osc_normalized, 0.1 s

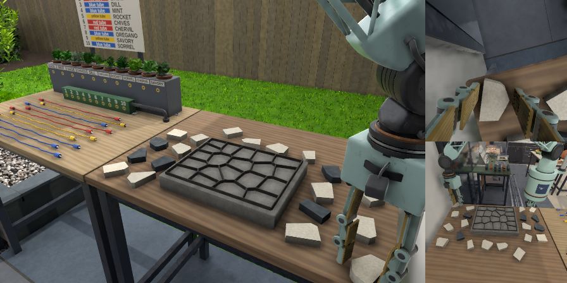R 443 -855 38, 0 0 -100, 37 93 0, 62. Camera -16 -826 472, 76 48 -44, 53 -85 -2

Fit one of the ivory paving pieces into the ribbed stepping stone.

[0.003, -0.005, -0.008, 0.000, 0.000, 0.000, 0.57]
